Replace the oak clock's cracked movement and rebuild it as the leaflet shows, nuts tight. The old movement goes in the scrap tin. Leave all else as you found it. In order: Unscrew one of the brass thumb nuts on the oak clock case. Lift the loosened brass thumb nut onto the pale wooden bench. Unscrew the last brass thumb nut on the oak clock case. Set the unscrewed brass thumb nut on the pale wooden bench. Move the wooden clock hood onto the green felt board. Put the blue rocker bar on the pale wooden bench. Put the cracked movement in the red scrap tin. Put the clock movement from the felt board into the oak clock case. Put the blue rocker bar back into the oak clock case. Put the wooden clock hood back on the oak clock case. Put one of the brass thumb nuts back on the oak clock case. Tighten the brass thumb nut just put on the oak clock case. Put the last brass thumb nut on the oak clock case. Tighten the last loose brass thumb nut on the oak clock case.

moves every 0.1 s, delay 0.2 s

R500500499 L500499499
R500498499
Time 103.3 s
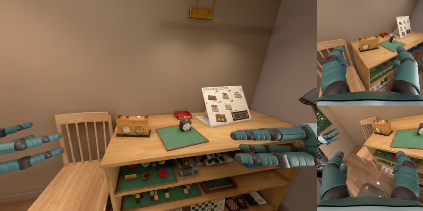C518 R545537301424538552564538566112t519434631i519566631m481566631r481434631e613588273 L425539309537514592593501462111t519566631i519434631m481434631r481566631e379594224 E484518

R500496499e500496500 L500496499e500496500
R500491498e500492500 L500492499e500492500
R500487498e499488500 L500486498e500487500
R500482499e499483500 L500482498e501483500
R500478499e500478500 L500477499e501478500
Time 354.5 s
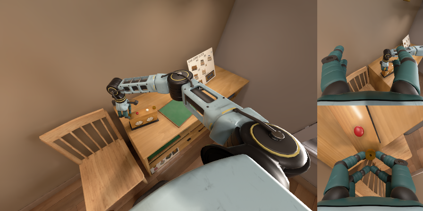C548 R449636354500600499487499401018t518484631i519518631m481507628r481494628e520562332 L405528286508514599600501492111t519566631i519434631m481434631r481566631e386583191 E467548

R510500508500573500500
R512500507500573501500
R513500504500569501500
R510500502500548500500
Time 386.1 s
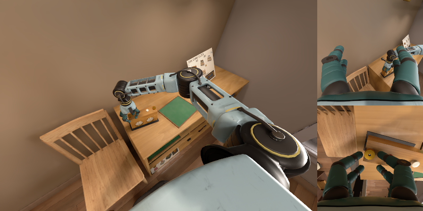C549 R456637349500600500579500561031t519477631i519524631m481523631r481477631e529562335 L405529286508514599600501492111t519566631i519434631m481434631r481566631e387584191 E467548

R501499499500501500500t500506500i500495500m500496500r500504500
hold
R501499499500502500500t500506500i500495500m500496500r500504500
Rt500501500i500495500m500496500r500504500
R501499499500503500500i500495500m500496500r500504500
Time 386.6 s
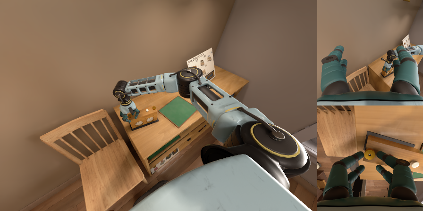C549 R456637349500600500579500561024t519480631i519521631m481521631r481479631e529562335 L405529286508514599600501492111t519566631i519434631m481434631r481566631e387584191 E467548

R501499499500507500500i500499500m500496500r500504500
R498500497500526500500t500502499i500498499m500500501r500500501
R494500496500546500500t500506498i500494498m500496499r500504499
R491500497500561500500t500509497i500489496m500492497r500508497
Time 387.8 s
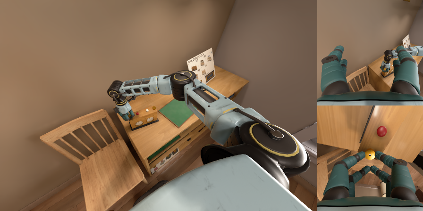C548 R450637350500600500568500427018t518483631i519517631m481507627r481493627e522563333 L405529286508514599600501492111t519566631i519434631m481434631r481566631e387584191 E467548

R501499511501568500500
R503499511501568500500
R506500510500569500500
R507500509500568501500
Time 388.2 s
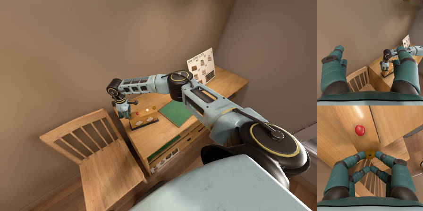C549 R449636353500600500493500400018t518483631i519517631m481507627r481493627e520563332 L405528286508514599600501492111t519566631i519434631m481434631r481566631e387583191 E467548

R509499508500568501500
R511499506500568500500
R511499504500565500500
R509500502500546500500
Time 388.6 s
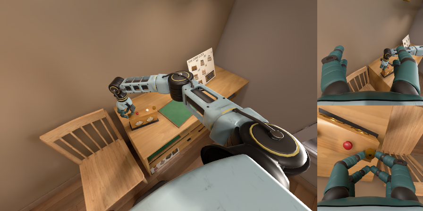C549 R451637357500600500423500437018t518483631i519517631m481507627r481493627e521563332 L405528286508514599600501492111t519566631i519434631m481434631r481566631e387583191 E467548

hold
hold
hold
R501499499500500500500
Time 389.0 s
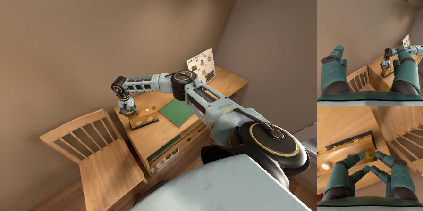C549 R453637358500600500400500491018t518483631i519517631m481507627r481493627e524563333 L405528286508514599600501492111t519566631i519434631m481434631r481566631e387583191 E467548

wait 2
R501499500500498500500t500507498i500489496r500501500
R500498499500493500500t500502500i500496499m500499500
R497498499500475500500t500499500i500501500m500501500r500499500
R494498497500455500500t500497500i500503500m500503500r500497500
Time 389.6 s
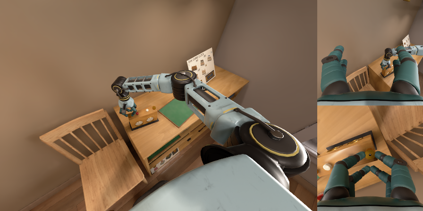C549 R453637358500600500400500492018t518483631i519517631m481507627r481493627e523563333 L405528286508514599600501492111t519566631i519434631m481434631r481566631e387583191 E467548

R493499495500441500500t500495499i500505499m500505500r500495500
R493499493500435500500t500494499i500506499m500510502r500489502
R494500491500434500500t500496500i500503500m500511503r500488503
R496499490500434500500t500499500m500510503r500490503
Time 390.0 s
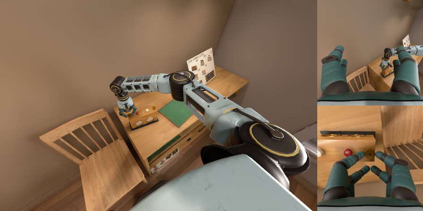C549 R451636357500600500413500451024t518480631i519520631m481509627r481491628e521563332 L405528286508514599600501492111t519566631i519434631m481434631r481566631e387583191 E467548

R498500490500434500500m500507502r500493502
R500499489500433500500r500496501
R502500489500433500500m500503501
R504499490500434500500
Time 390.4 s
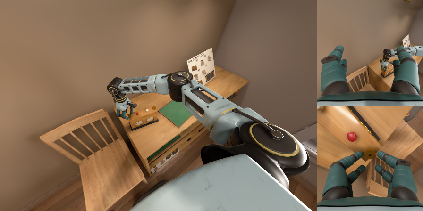C549 R449636354500600499474500404031t518476631i519523631m481520630r481480631e520563332 L405528286508514599600501492111t519566631i519434631m481434631r481566631e387583191 E467548

R506499490500434500500r500499500e505497502
R508499491500434500500e507495503
R509500492500433500500
R511500494500434500500
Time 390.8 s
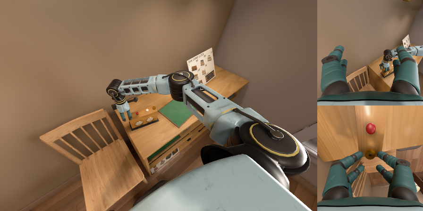C549 R450636351500600500551499414030t518477631i519523631m481523631r481478631e522563332 L405528286508514599600501492111t519566631i519434631m481434631r481566631e387584191 E467548

R511500496500434500500
R511499498500437500500
R509499499500455500500
hold
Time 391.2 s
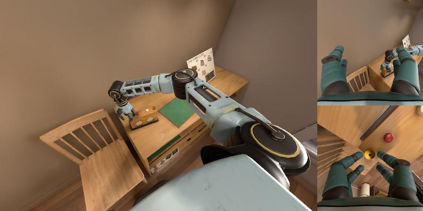C549 R452636348500600500597500476030t518477631i519523631m481523631r481477631e525562334 L405529286508514599600501492111t519566631i519434631m481434631r481566631e387584191 E467548

hold
R501500500
hold
Rt500504500i500494500m500495500r500505500
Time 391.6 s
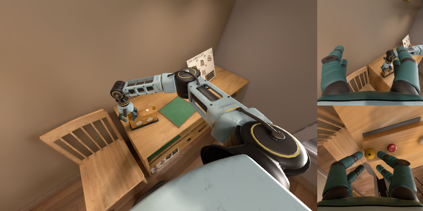C549 R454636348500600500599500516030t518477631i519523631m481523631r481477631e527562334 L405528286508514599600501492111t519566631i519434631m481434631r481566631e387584191 E467548

hold
R501501499500501500500t500504500i500494500m500495500
Rt500504500i500494500m500495500r500505500
R501500499500501500500t500504500i500499500m500495500r500504500
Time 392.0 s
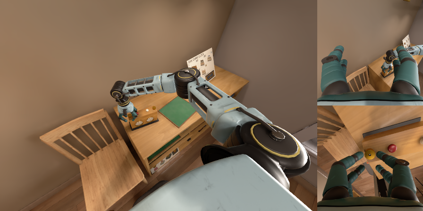C549 R454636348500600500599500515024t518479631i519520631m481520631r481480631e527562334 L405529286508514599600501492111t519566631i519434631m481434631r481566631e387584191 E467548

R501500500500501500500t500501500i500496499m500498500r500502500
R501500500500502500500t500504499i500491497m500494498r500505498
R501500500500503500500t500505498i500489496m500493497r500506497
R500500499500507500500t500507498i500488496m500492497r500508497
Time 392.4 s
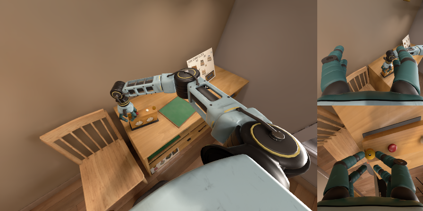C549 R454637348500600500599500514021t518481631i519518632m481515631r481484631e526562334 L405529286508514599600501492111t519566631i519434631m481434631r481566631e387584191 E467548

R497500499500524501500
R494499500500543501500
R492499501500557501500
R492499503500562500500
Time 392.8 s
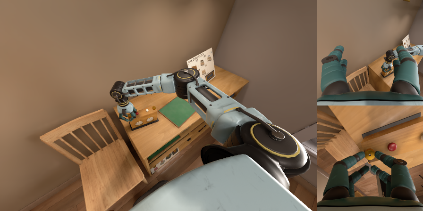C549 R454637348501600500600499504019t518482631i519517631m481508628r481491628e526562334 L405529286508514599600501492111t519566631i519434631m481434631r481566631e387584191 E467548

R492500505500563500500
R493500507500563500500
R495499508500563501500
R497499509500563501500
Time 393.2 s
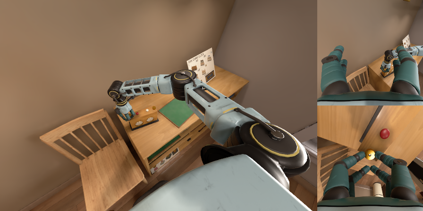C548 R451637349500600500579499438019t518482631i519517631m481507628r481492628e523563333 L405529286508514599600501492111t519566631i519434631m481434631r481566631e387584191 E467548

R498499510500563501500
R500499510500564500500
R502499510500564500500e497498498
R504500509500560500500e499497499
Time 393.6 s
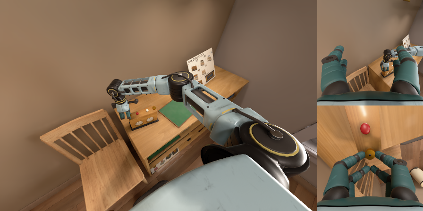C548 R449637352500600499515499401019t518482631i519517632m481507628r481492628e521564332 L405529286508514599600501492111t519566631i519434631m481434631r481566631e387584191 E467548

R504499506501542500500
hold
R502499501500507500500
hold
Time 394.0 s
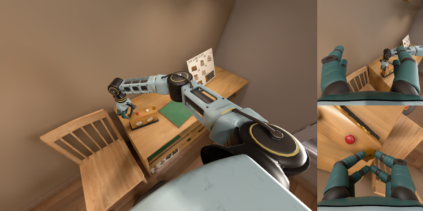C548 R449637355500600500448500415019t518482631i519517632m481507628r481492628e520564332 L405529286508514599600501492111t519566631i519434631m481434631r481566631e387584191 E467548

hold
Rt500504499i500492498m500501501r500499501
R502499499501498500500t500501499i500497499m500501500r500499500
R501499498501489500500t500499500i500501500
